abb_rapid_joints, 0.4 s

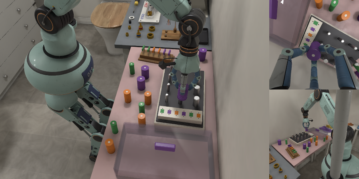R joints 17 34 83 -10 54 -96, 530 -206 168, -1 -18 -98, 8 98 -18, 30, tips 0 -23 146, 20 12 146, -20 12 146. Torso joints 278. Base. Camera 499 -810 814, -17 65 -74, 98 18 -7
MoveAbsJ [16.7,33.8,83.2,-9.5,53.8,-96.1], vmax, fine, tool0;
g_MoveTo 30.4;
Set_thumb [0.0,-23.1,145.6];
Set_index [20.0,11.5,146.1];
Set_middle [-20.3,11.6,146.2];
Set_torso [277.6];
Set_base [0.0,0.0,0.0];

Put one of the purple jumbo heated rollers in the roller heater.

MoveAbsJ [13.7,40.9,68.1,-9.1,61.7,-94.4], vmax, fine, tool0;
g_MoveTo 15.5;
Set_thumb [0.0,-14.6,142.6];
Set_index [8.4,5.0,140.4];
Set_middle [-7.8,4.5,140.7];
